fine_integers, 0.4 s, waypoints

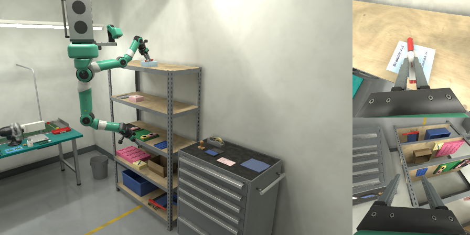R 327 -129 605, 51 48 -72, -37 87 32, 60. L 570 410 1187, 48 51 -72, 72 -69 0, 15. Base. Camera -26 -1954 1390, 33 89 -30, 94 -35 1
32663,-12871,60474,-3358,24293,5792,5954,57046,41046,118663,-24493,-10469,-9948,1543,0,0,0

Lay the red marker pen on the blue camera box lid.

32643,-12909,60493,-3359,24296,5790,5954,57047,41047,119073,-24487,-10476,-9961,3543,-14,11,-1
